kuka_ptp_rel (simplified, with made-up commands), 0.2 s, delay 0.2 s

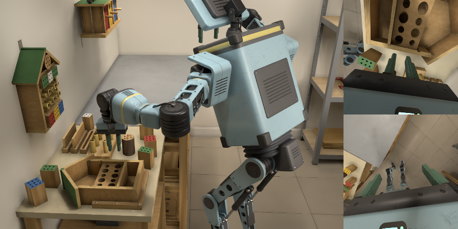R joints 131 37 -67 110 -65 115 -99, 399 -165 1174, 0 0 -100, 0 -100 0, 110. L joints 121 123 -98 119 -94 90 -51, 206 598 913, -3 0 -100, 73 68 -2, 25. Torso joints 420. Base. Camera -837 1251 1665, 66 -61 -45, -68 -73 -1

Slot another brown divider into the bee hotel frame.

R: PTP_REL {A1 0.18, A2 -0.05, A3 0.09, A4 -0.11, A5 0.09, A6 0.12, A7 0.02}
L: PTP_REL {A1 -1.26, A2 -8.23, A3 0.45, A4 -2.61, A5 1.04, A6 -1.23, A7 5.51}
SET_torso({t1 -1.0})
